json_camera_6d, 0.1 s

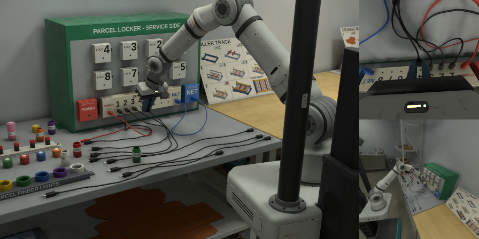R -126 -44 1770, -26 70 66, -84 17 -52, 11. Base. Camera 618, 2 -95 -33
{"arm": {"position": [-0.126, -0.044, 1.770], "rotation": [0.479, 0.690, -0.543, -0.838, 0.175, -0.517], "gripper": 0.011}, "base": [0.000, 0.000, 0.000]}

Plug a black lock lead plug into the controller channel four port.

{"arm": {"position": [-0.127, -0.045, 1.771], "rotation": [0.475, 0.692, -0.544, -0.839, 0.169, -0.518], "gripper": 0.000}, "base": [0.000, 0.000, 0.000]}
